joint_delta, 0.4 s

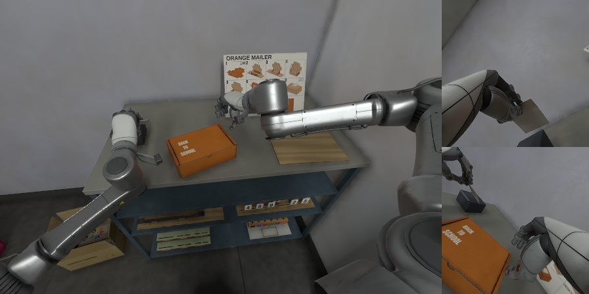R joints 63 76 -74 130 26 -52 76, 643 -221 1015, 31 6 -95, 91 29 31, 48, tips 13 18 134, 25 83 135, 7 82 135, -11 83 131. L joints 37 31 -51 102 -47 -57 86, 729 80 1024, 88 -6 -47, -47 3 -88, 0, tips 17 -44 134, 26 -56 135, 6 -59 134, -11 -54 131. Torso joints 700. Base. Head -19 44. Camera 134 -28 1403, 68 -23 -69, -32 -95 0

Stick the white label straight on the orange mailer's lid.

R583482439414691616298489t501504500i500494500m500492500r500492500 L526369452493460356422500t499495499i499502500m501502499r500500500 B500500500 E501500
